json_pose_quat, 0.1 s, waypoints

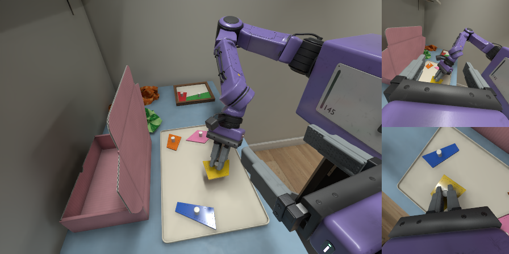R 460 -72 85, 37 34 -87, 66 -75 -1, 14. L 447 107 334, 5 -100 -7, -100 -5 5, 94. Base. Camera 602 233 516, -17 -74 -65, -96 27 -6
{"right": {"position": [0.460, -0.072, 0.085], "rotation": [0.095, -0.904, -0.340, -0.241], "gripper": 0.014}, "left": {"position": [0.447, 0.107, 0.334], "rotation": [0.481, 0.543, -0.492, 0.481], "gripper": 0.094}, "base": [0.000, 0.000, 0.000]}

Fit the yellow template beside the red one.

{"right": {"position": [0.467, -0.116, 0.089], "rotation": [0.078, -0.923, -0.285, -0.244], "gripper": 0.000}, "left": {"position": [0.447, 0.107, 0.335]}}
